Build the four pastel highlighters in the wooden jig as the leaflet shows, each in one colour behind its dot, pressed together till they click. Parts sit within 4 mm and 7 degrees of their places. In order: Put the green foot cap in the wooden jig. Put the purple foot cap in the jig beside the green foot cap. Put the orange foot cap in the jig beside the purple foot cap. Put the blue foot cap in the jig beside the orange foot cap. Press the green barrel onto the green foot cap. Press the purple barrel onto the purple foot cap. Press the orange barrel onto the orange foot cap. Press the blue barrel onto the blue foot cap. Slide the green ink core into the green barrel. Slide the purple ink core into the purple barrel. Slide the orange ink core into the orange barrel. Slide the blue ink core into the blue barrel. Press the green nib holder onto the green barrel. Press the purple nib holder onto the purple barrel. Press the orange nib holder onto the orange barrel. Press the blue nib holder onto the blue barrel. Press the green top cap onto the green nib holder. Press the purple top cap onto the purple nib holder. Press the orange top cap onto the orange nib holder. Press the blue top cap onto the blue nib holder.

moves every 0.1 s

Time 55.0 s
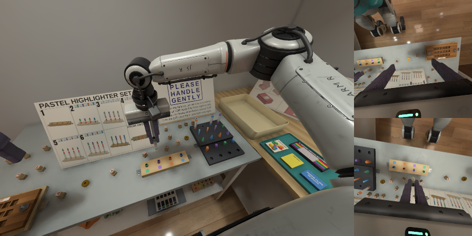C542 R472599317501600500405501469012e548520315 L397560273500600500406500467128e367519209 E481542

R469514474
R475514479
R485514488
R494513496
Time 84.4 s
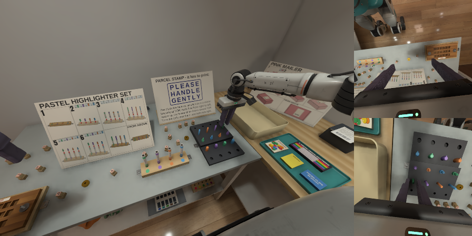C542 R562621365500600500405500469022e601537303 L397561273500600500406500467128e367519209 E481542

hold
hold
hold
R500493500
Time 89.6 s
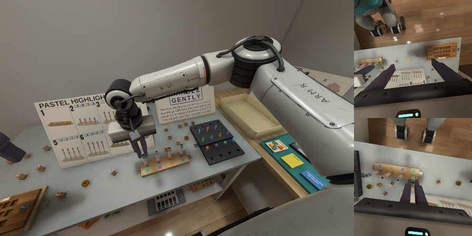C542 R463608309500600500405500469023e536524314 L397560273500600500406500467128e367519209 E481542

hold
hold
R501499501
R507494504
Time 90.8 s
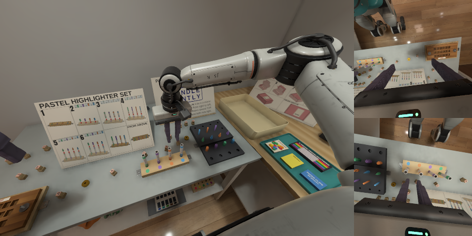C542 R494606328499600500405499469026e567524316 L397561273500600500406500467128e367519209 E481542

R545507526
R544506527
R544507527
R544507527
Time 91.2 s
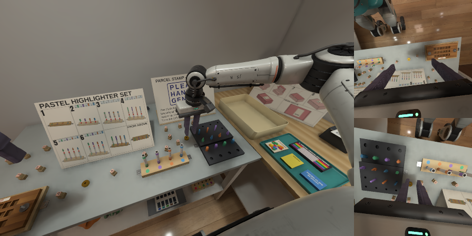C542 R514610340500600500405499469026e583527312 L397561273500600500406500467128e367519209 E481542

R544508526
R544508526e522505490
R544508526e518504491
R542508526e515504492
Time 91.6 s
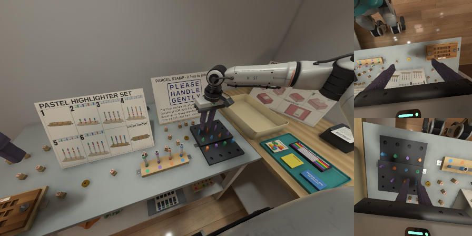C542 R534613351500600499405499469026e593530308 L397561273500600500406500467128e367519209 E481542

R540509524
R533510519
R525511514
R514513509
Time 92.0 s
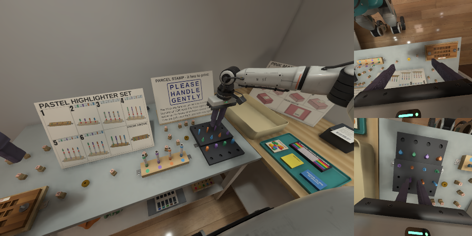C542 R548617360500600499405499469026e597533306 L397560273500600500406500467128e367519209 E481542

R504513504
R500508500
hold
hold
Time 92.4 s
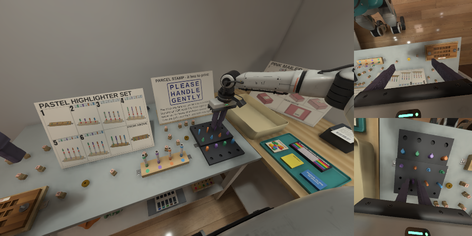C542 R550621361500600499405500469026e597534306 L397561273500600500406500467128e367519209 E481542

hold
R499500500500500500474
hold
hold
hold
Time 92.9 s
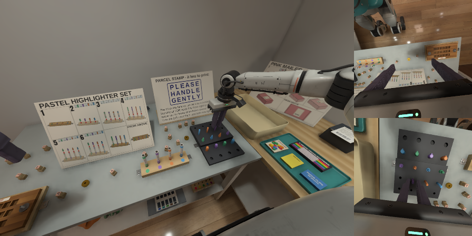C542 R549621361500600500405500469011e597534306 L397561273500600500406500467128e367519209 E481542

hold
hold
R500498500
R500486500
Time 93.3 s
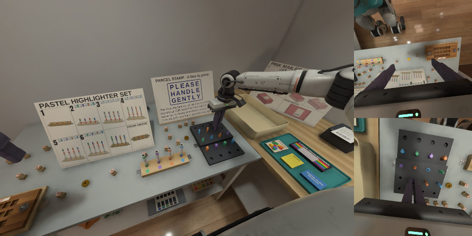C542 R549620361500600499405500469006e597534306 L397561273500600500406500467128e367519209 E481542

R500473501
R500463500
R497459498
R486464491
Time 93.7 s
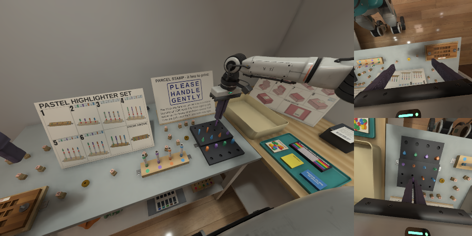C542 R548604360500600500405500469006e598529304 L397561273500600500406500467128e367519209 E481542

R474472483e494486501
R464480477e489486504
R458485473e486488506
R456489472e482490508
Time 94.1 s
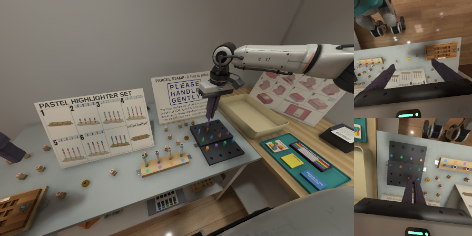C542 R532595349501600500405501469006e594524306 L397560273500600500406500467128e367519209 E481542

R455491472e479490509
R455492471e477490509
R455492471e474490509
R455493471e471491509
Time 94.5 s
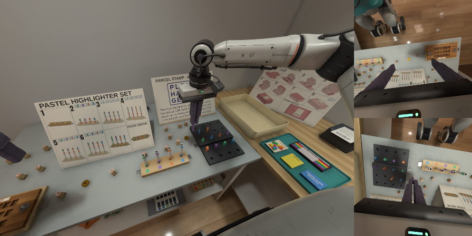C542 R512591337501600500405501469006e583519310 L397561273500600500406500467128e367519209 E481542

R454493471e468491508
R455495471e466491507
R455495472e464492506
R455496472e462493504
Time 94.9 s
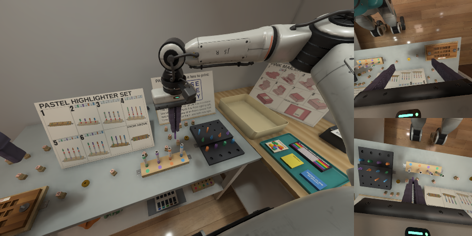C542 R492589324501600500405501469006e568515313 L397561273500600500406500467128e367519209 E481542

R457499472e462495502
R462502475e466497501
R470505481e472499500
R482509489
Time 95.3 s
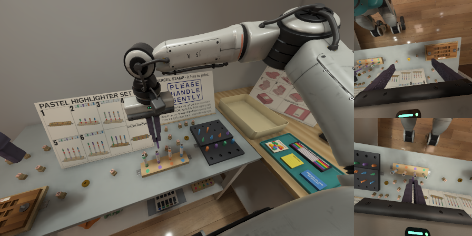C542 R476591314501600500405501469006e552513314 L397561273500600500406500467128e367519209 E481542

R492512496
R498508499
hold
hold
hold
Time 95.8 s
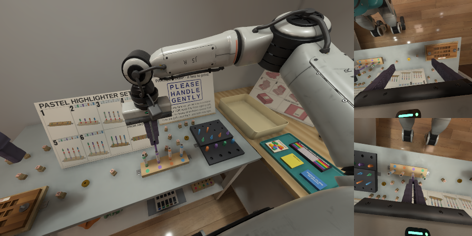C542 R475593313500600500405500469006e550515314 L397561273500600500406500467128e367519209 E481542

R500502500
R500505500
R501509500
R500512500
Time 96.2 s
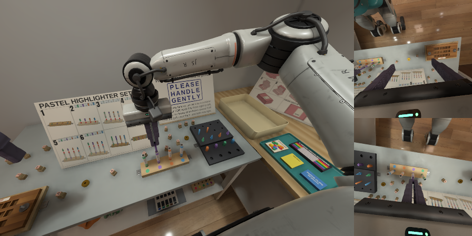C542 R475595313500600500405500469006e550516314 L397561273500600500406500467128e367519209 E481542

R500516500
R500520499
R500520500
R500518500
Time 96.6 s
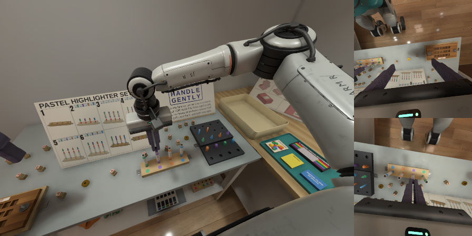C542 R475604313500600500405500469006e549520315 L397561273500600500406500467128e367519209 E481542

R500513500
R500509500
hold
hold
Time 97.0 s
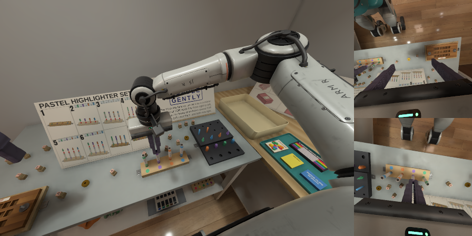C542 R475608313500600500405500469006e548522316 L397561273500600500406500467128e367519209 E481542

hold
hold
R500500500500500500520
hold
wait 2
